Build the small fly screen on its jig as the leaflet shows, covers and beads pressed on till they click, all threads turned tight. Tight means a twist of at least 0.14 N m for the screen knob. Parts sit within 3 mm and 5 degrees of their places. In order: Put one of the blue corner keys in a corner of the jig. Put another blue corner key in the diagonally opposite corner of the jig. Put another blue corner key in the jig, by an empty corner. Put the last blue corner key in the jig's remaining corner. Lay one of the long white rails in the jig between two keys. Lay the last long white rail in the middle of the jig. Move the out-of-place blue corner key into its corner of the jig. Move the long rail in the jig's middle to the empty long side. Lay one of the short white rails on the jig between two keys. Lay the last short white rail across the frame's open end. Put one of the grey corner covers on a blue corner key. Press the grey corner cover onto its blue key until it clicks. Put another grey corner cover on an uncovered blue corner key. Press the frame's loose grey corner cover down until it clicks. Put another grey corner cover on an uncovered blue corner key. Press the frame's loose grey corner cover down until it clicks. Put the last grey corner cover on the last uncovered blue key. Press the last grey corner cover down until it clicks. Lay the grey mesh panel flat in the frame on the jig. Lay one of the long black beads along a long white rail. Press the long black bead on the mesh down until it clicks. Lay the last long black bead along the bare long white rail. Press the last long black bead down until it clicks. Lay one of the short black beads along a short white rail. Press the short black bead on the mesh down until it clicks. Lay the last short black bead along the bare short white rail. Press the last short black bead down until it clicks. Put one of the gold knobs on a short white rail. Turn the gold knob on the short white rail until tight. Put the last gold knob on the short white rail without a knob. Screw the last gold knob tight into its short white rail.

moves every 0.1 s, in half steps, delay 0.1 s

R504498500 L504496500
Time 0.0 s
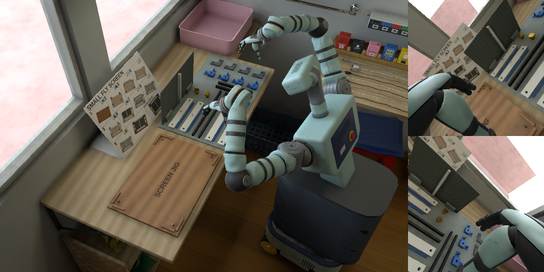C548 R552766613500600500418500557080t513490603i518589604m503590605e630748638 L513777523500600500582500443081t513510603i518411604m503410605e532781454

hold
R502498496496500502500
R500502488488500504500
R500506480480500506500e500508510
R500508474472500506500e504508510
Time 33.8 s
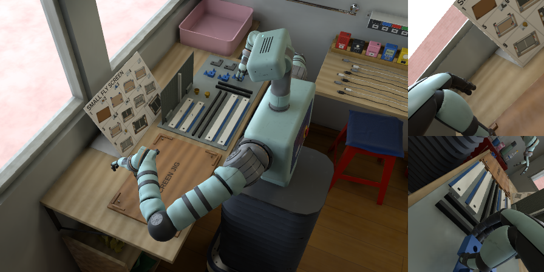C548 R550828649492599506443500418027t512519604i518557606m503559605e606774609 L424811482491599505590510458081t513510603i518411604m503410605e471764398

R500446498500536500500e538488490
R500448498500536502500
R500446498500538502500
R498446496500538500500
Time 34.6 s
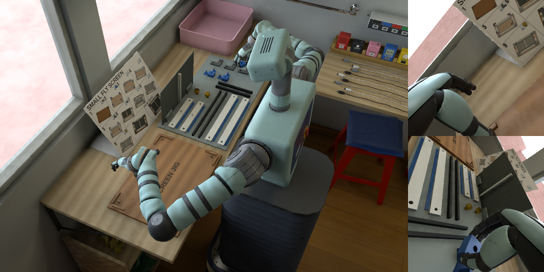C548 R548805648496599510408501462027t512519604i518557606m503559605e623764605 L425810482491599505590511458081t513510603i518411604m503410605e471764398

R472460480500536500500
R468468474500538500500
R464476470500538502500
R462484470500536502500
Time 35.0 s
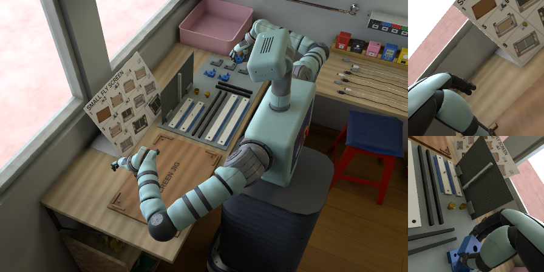C548 R542797644500599511401501489027t512519604i518557606m503559605e626758605 L425811482491599505590510458081t513510603i518411604m503410605e471764398

R460490470500536500500
R458494470500538500500e484478514
R458496468500538502500
R460496468500536502500
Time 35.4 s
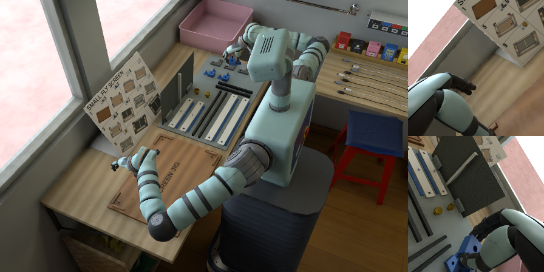C548 R533796637503599511402501518027t512519604i518557606m503559605e624752607 L425810482491599505590511458081t513510603i518411604m503410605e471764398

R460496468500536500500
R458498468498538500500
R460498468498538502500e450490522
R462500468500538502500e448514520
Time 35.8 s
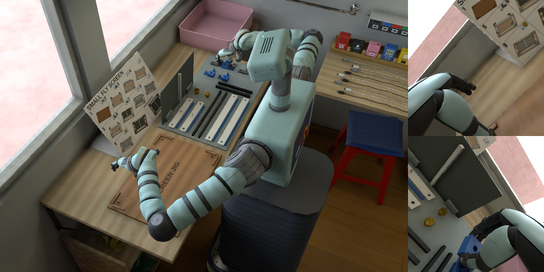C548 R524796631506599510410501544027t512519604i518557606m503559605e616745612 L425810482491599505590511458081t513510603i518411604m503410605e471764398

R462502468500538500500
R464506466500538500500
R464508464500536502500
R466510462500536502500
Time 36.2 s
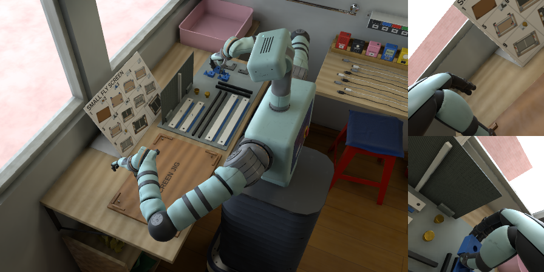C548 R515797624508599508427501568027t512519604i518557606m503559605e603750616 L425811482491599505590511458081t513510603i518411604m503410605e471764398

R470514462500538500500
R472516462500538500500
R474518462500536500500
R476522462500536500500e430524494
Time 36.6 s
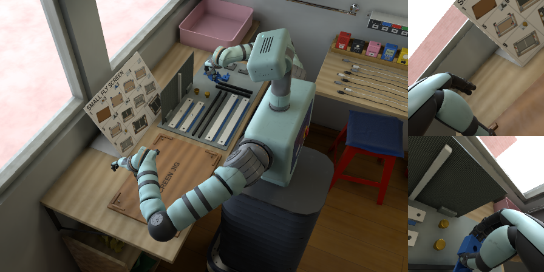C548 R508801616510599505449500586027t512519604i518557606m503559605e588760617 L425811482491599505590511458081t513510603i518411604m503410605e471764398

R478524464500538500500
R482524464500538500500
R484524464500534500500
R486518470500528502500e446492494
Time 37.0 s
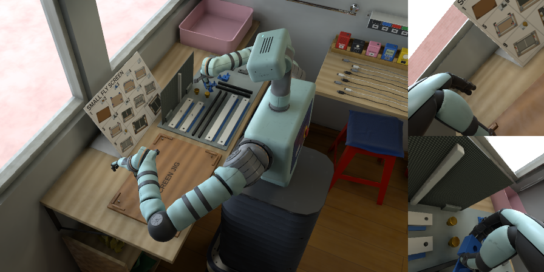C548 R503807608511599502475500597027t512519604i518557606m503559605e572765615 L424811482491599505590510458081t513510603i518411604m503410605e471764398

R488514474500524502500t503521494e448470498
R488514472500522500500e434416504
R488516466498516498500e412360498 L502496500
R496512482498514500500e412334482
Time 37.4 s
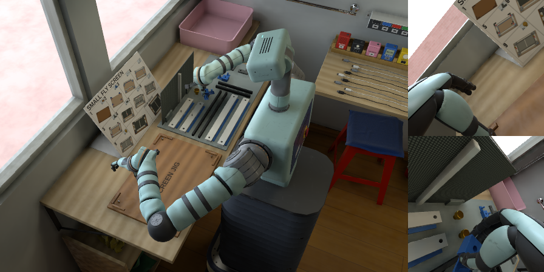C548 R500811602511599501491500600027t513519604i518557606m503559605e560756615 L424810481491599505590511458081t513510603i518411604m503410605e471764398

R500508488496514500500e414346458
R500502494498514500500e414364436
R500498498500514500500e422398428 Le498500502
R498500498502514500500e434430428
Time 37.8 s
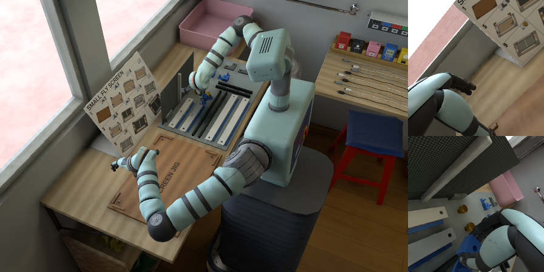C548 R498815598511599499503501600027t513519604i518557606m503559605e540723606 L424811482491599505590511458081t513510603i518411604m503410605e471764398

R492510486500520498500e426452414
R486518476500530498500e418474400
R482522468502536500500e428496406
R482526462502538500500e442520424
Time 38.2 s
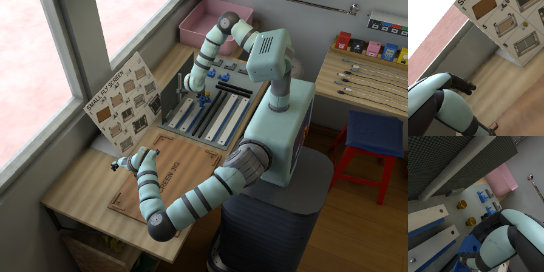C548 R496817595511599497521500598027t513519604i518557606m503559605e524712588 L424810482491599505590511458081t513510603i518411604m503410605e471763398

R482526464500536500500e454532440
R482526466498534500500e468536458
R488518478496524498500e480532478
R496506492
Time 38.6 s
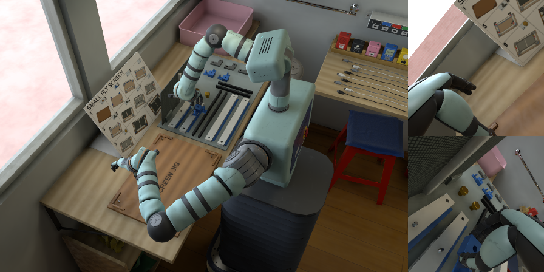C548 R492823588510599496544500590027t513519604i518557606m503559605e514717574 L424811481491599505590510458081t513510603i518411604m503410605e471764398

R502500500500502500500
hold
R504496500
B500505500
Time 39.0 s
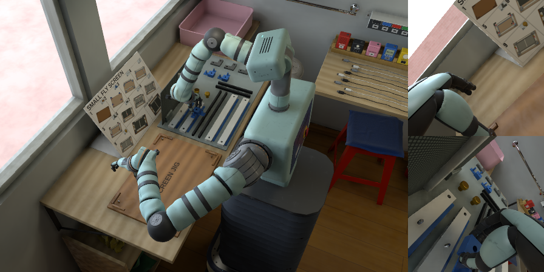C548 R490825586510599494551500586027t513519604i518557606m503559605e513718573 L424811481491599505590511458081t513510603i518411604m503410605e471763398

B500517500
B500531500
B500543500
B500553500
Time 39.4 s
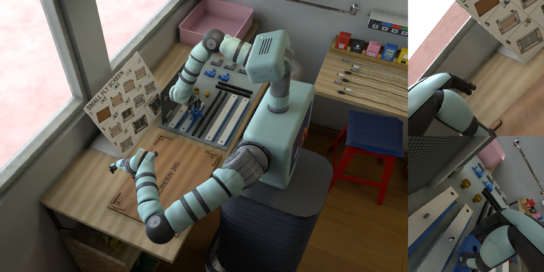C548 R488825581510599493551501586027t513519604i518557606m503559605e510718566 L422810477490599504590511458081t513510603i518411604m503410605e468763391

B500558500
B500558499
Rt501521494 B500554499
B500546500
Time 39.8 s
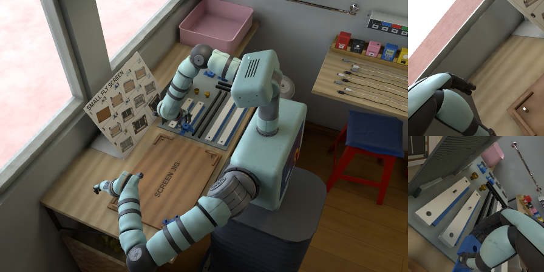C548 R477824556510599494551500586027t513519604i518557606m503559605e500718544 L411811452491599505590511458081t513510603i518411604m503410605e458763369

R506500508 B500535500
B500522500
hold
hold
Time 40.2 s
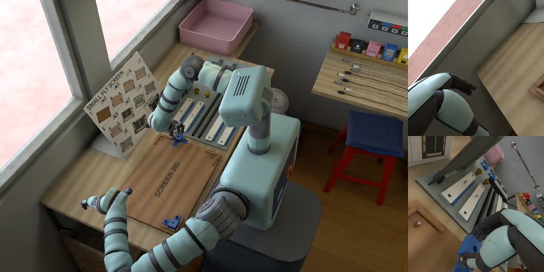C548 R470824542511599494551500586027t513519604i518557606m503559605e493718530 L404811438491599505590510458081t513510603i518411604m503410605e450764355

hold
hold
R500496494500500500500
hold
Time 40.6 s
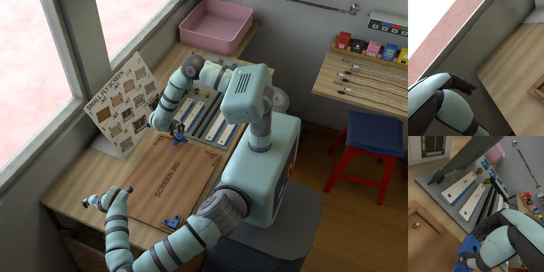C548 R471825544510599493551501586027t513519604i518557606m503559605e493718530 L405810439490599504590511458081t513510603i518411604m503410605e451763355

R500496496
hold
R504498504
hold
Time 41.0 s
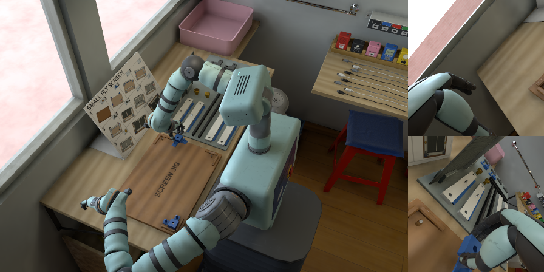C548 R470825542510599494551500586027t513519604i518557606m503559605e493718530 L404811438491599505590511458081t513510603i518411604m503410605e451763355

R496496502
R478494508500498500500
R460492518e500524512
R442492526502496502500e502544526
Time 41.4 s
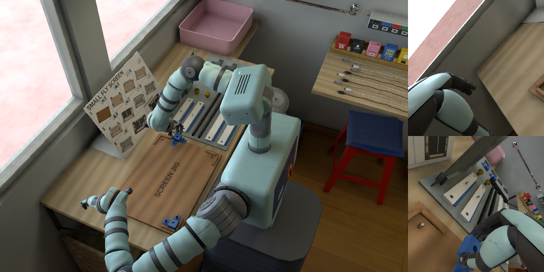C548 R469825543510599493551500586027t513519604i518557606m503559605e493719530 L404811439491599505590511458081t513510603i518411604m503410605e451763355

R436498530502496504500e500558526
R442508530500496504500e500562518
R456518522e498564508
R476524512e498556504
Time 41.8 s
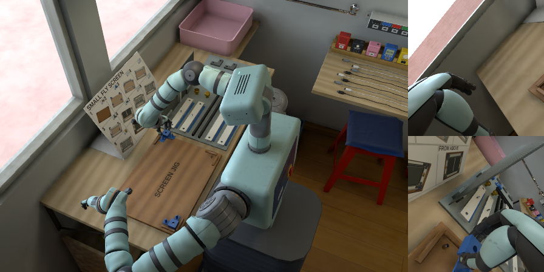C548 R455825549510599494548500587027t513519604i518557606m503559605e493730535 L404811439491599505590510458081t513510603i518411604m503410605e451763355

R492524504502498502500e500544504
R500514500
hold
hold
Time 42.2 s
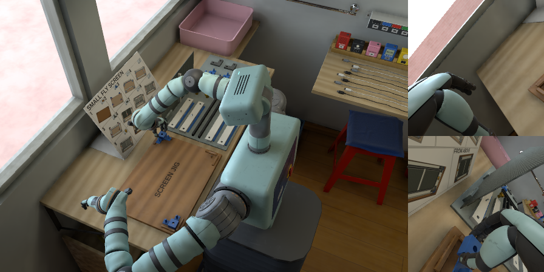C548 R451830551510599495548500588027t513519604i518557606m503559605e493738536 L404811438491599505590510458081t513510603i518411604m503410605e451764355

hold
R502498498
R502502498500502502500
R502506498
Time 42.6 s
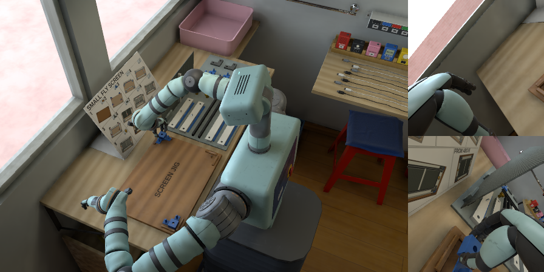C548 R451830551509599495548500588027t513519604i518557606m503559605e493738535 L404811438491599505590511458081t513510603i518411604m503410605e451764355

R502506500
R504506500
R504508500
R504508500
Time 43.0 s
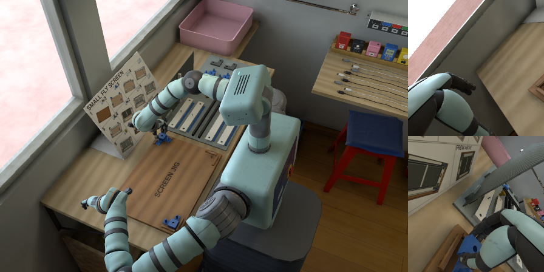C548 R451832551509600495548500588027t513519604i518557606m503559605e493740535 L404811438491599505590511458081t513510603i518411604m503410605e451764355

R502508500
R502508500
R502508500
hold
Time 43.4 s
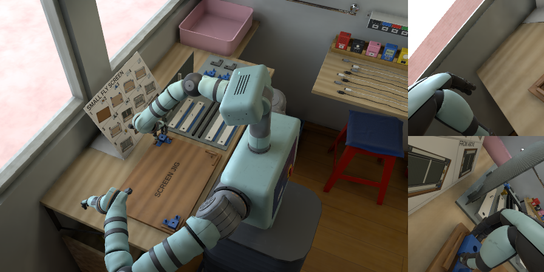C548 R451835551509600495548500588027t513519604i518557606m503559605e493742535 L404811438491599505590511458081t513510603i518411604m503410605e451764355

R504502500
R504502500500500500500
hold
R502498502
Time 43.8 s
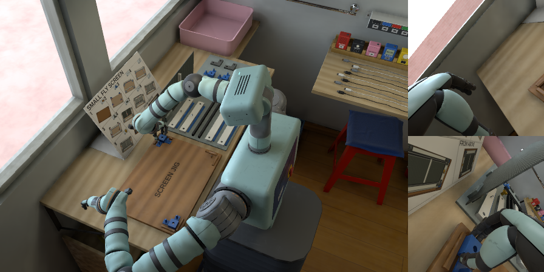C548 R451835551509600496548500588027t513519604i517557606m503559605e493743534 L404811438491599505590511458081t513510603i518411604m503410605e451764355

hold
hold
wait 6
Rt501513497i500491498m500496498
R504500500t500502500i500499500m500499500
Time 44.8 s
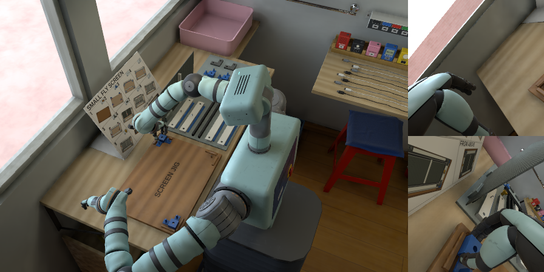C548 R451835551509600495548500588027t512519604i518557606m503559605e493743534 L404811438491599505590511458081t513510603i518411604m503410605e451764355

R504502500t500499500i500501500m500501500
Rt500499500i500502500m500502500
Rt500499500i500503500m500502500
Rt500498500i500504500m500503500
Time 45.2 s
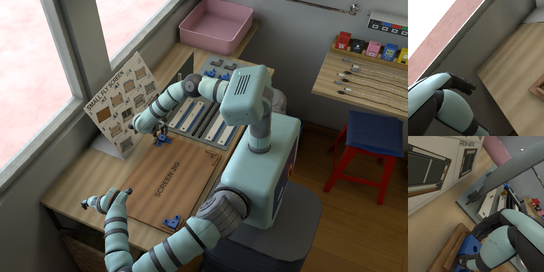C548 R451835551509600496548500588030t512516605i518558605m503561605e493743534 L404811438491599505590511458081t513510603i518411604m503410605e451764355

Rt501494500i500510500m500506500
Rt501495500i500511500m500505500
Rt501497500i500511500m500503500
Ri500509500
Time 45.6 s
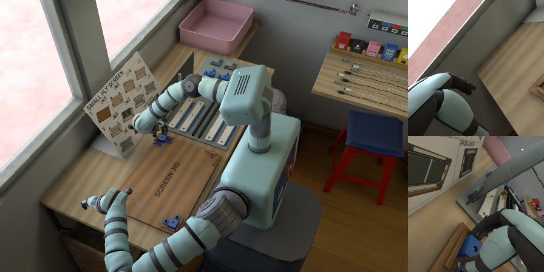C548 R451835551509600496548500588040t513512605i517563605m503566605e493743534 L404811438491599505590511458081t513510603i518411604m503410605e451764355

Rt500501500i500500501
Ri500497500
Ri500496500
hold
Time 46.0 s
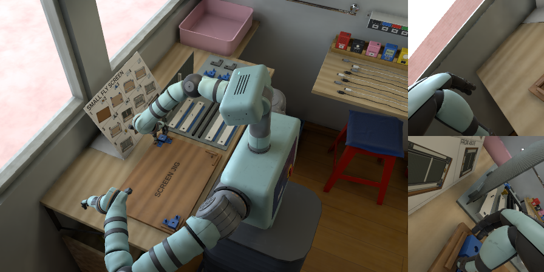C548 R451835551509600495548500588043t513512605i518568605m503567605e493743534 L404811438491599505590511458081t513510603i518411604m503410605e451764355

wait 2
R502494500
R504488500
R504478500
R504468500
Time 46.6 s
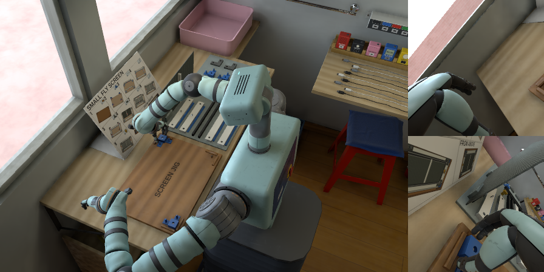C548 R451835551509600495548500588042t513512605i518567605m503567605e493742535 L404811438491599505590510458081t513510603i518411604m503410605e451764355

R512462506
R536464522
R562472538502498502500t500495500i500504500m500505500
R582482548502496502500t500489500i500510500m500510500
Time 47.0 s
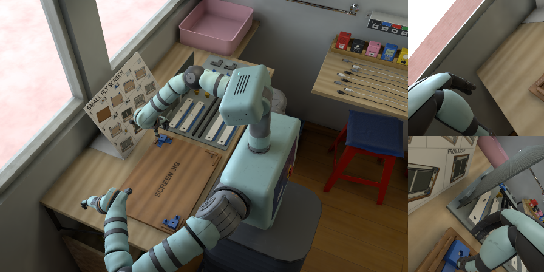C548 R454827553508600495548500588042t513512605i518567605m503567605e495734539 L404811438491599505590510458081t513510603i518411604m503410605e451764355

R592490552500496502500t500489500i500510500m500510500e542456550
R594494554500498502500i500507500m500507500e538458538
R592496556502498502500e534456526
R590494558500496500500e538464530
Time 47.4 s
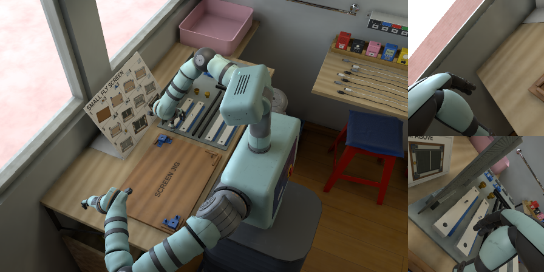C548 R470825562506600496546500589061t513503605i518576605m503576605e504722549 L405811439491599505590511458081t513510603i518411604m503410605e451764355

R586494564500496500500e558482548
R580494572502496502500e574494560
R572496578e586508564
R558496586502496502500e594520562
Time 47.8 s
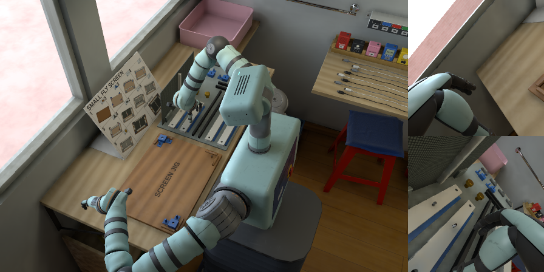C548 R491825578504600497543501590065t513500605i518578605m503578605e517717559 L404811438491599505590510458081t513510603i518411604m503410605e451764355

R548498592502496504500e596532556
R538494598502496504500e590534544
R532494600e576538534
R528496594504498502500e564542524 Le500504502
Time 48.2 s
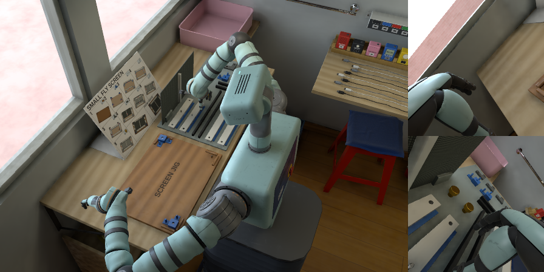C548 R502824598502600498540501591065t513500605i518578605m503578605e538722571 L405810439491599505590511458081t513510603i518411604m503410605e451763355

R524492586504496504500e550532514 L500496498
R520494572e526524508
R514496552
R506496524
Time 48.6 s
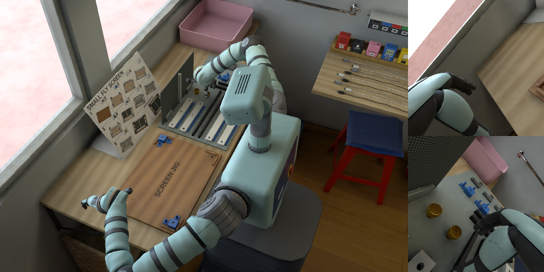C548 R508824617501600499539500592065t513500605i518578605m503578605e550729575 L405810439491599505590511458081t513510603i518411604m503410605e451764355

R502496504502498502500
hold
hold
B499498500
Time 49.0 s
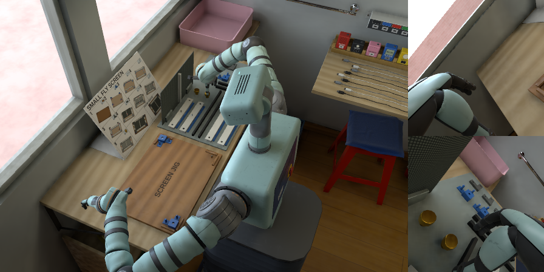C548 R509824620500600500538500593065t513500605i518578605m503578605e551730575 L404811439491599505590510458081t513510603i518411604m503410605e451764355

B496490500
B492477501
B488464502
B484454502
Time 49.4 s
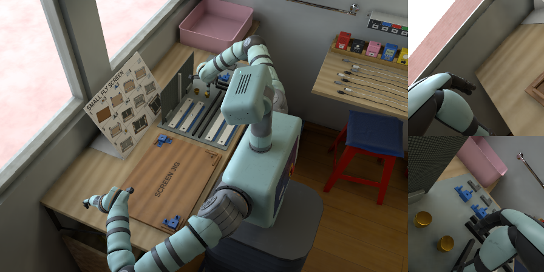C548 R510823622501600501538499593065t513500605i518578605m503578605e554730579 L406811440491599505590510458081t513510603i518411604m503410605e454764358

B482448501
B481445501
B481445502
B482450502
